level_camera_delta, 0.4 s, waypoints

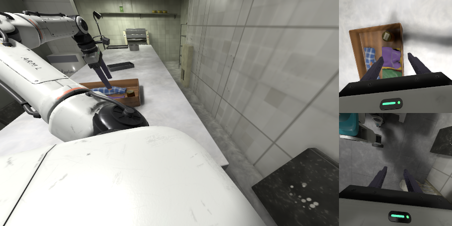R 323 313 -271, 0 100 0, 95 0 31, 61. L -343 254 616, 8 97 24, 30 21 -93, 89. Base. Head 72 38. Camera 443, 0 62 79, 100 0 0

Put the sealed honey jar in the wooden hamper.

R500500499499500500499 L544497463503502506504 B500500500
